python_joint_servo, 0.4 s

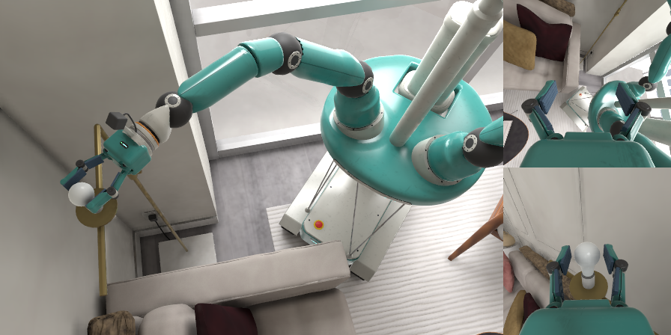R joints 12 33 49 65 9 96, 770 -431 1398, 99 -9 5, -9 -100 0, 56. L joints 28 -9 87 36 95 118, 365 289 1335, 36 -72 -59, -67 -64 37, 96. Torso joints 580. Camera 800 -40 2063, -33 -23 -91, -56 83 -1
right.servo_j([0.212, 0.584, 0.847, 1.133, 0.157, 1.676])
right.gripper.move(0.056)
left.servo_j([0.487, -0.156, 1.511, 0.627, 1.651, 2.055])
left.gripper.move(0.096)
torso.move(0.580)

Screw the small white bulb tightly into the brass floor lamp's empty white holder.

right.servo_j([0.305, 0.685, 0.602, 1.030, 0.524, 1.829])
left.servo_j([0.491, -0.157, 1.511, 0.628, 1.653, 2.052])
